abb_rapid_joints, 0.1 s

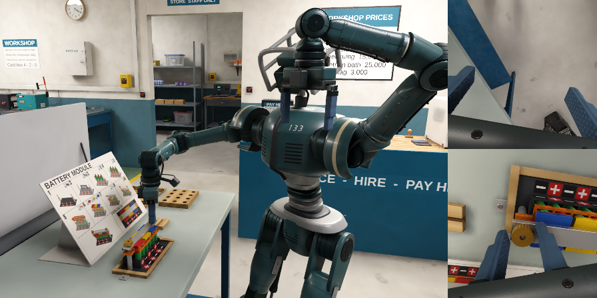R joints 65 54 -70 101 -105 92 -106, 464 -271 101, 1 0 -100, 50 87 1, 33. L joints -8 138 44 99 -36 104 -141, 330 255 494, 0 0 -100, 0 100 0, 110. Torso joints 456. Base. Camera 953 729 610, -61 -76 -23, -78 63 1
T_ROB_R: MoveAbsJ [65.0,53.5,-70.0,100.7,-104.8,91.7,-105.8], vmax, fine, tool0;
T_ROB_R: g_MoveTo 33.1;
T_ROB_L: MoveAbsJ [-8.1,138.0,43.5,99.1,-36.4,103.5,-141.1], vmax, fine, tool0;
T_ROB_L: g_MoveTo 110.0;
Set_torso [455.8];
Set_base [0.0,0.0,0.0];

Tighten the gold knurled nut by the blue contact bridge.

T_ROB_R: MoveAbsJ [66.3,53.9,-71.7,100.6,-103.9,90.7,-136.3], vmax, fine, tool0;
Set_base [-0.2,-0.1,0.0];
